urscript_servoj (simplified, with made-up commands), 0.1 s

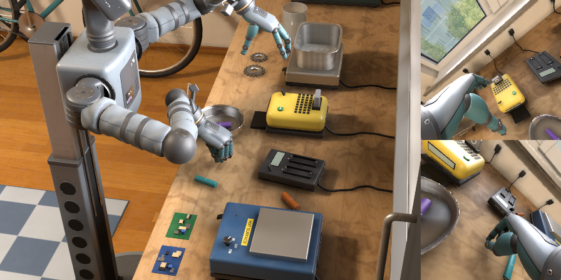R joints 84 20 -103 130 -138 97 -68, 354 -2 883, 1 0 -100, 100 0 1, 0, tips 15 40 124, 17 51 125, 6 44 73, -9 40 64, -21 39 58. L joints 89 58 -52 115 -106 101 -131, 443 216 1105, 0 0 -100, -100 0 0, 96, tips 15 12 123, 21 -106 124, 4 -106 125, -13 -107 122, -28 -104 102. Torso joints 706. Camera 728 -1485 2102, -21 77 -60, 97 23 -5
right: servoj([1.4718, 0.3522, -1.7926, 2.2717, -2.4163, 1.6864, -1.1882])
right: rq_move(255)
right: set_thumb([0.015, 0.040, 0.124])
right: set_index([0.017, 0.051, 0.125])
right: set_middle([0.006, 0.044, 0.073])
right: set_ring([-0.009, 0.040, 0.064])
right: set_little([-0.021, 0.039, 0.058])
left: servoj([1.5570, 1.0100, -0.9159, 1.9989, -1.8487, 1.7704, -2.2924])
left: rq_move(0)
left: set_thumb([0.015, 0.012, 0.123])
left: set_index([0.021, -0.106, 0.124])
left: set_middle([0.004, -0.106, 0.125])
left: set_ring([-0.013, -0.107, 0.122])
left: set_little([-0.028, -0.104, 0.102])
set_torso([0.706])

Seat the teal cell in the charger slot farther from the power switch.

right: servoj([1.4769, 0.3489, -1.7846, 2.2713, -2.4044, 1.6930, -1.1866])
right: rq_move(249)
right: set_thumb([0.015, 0.025, 0.126])
right: set_index([0.015, 0.067, 0.128])
right: set_middle([0.006, 0.043, 0.071])
right: set_little([-0.021, 0.039, 0.057])
